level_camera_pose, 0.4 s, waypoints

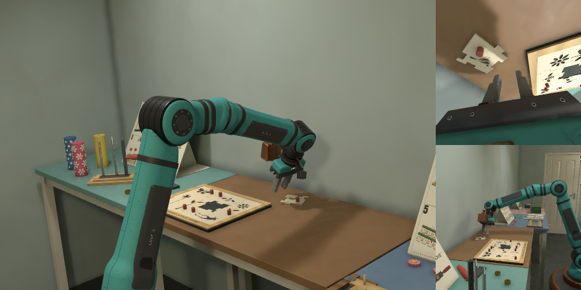R 168 626 1854, -28 87 40, -82 0 -57, 32. Camera 1466, -2 24 97, 100 7 0
R542657713472587540418500443032

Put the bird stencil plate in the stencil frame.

R558657706477588542412500452032
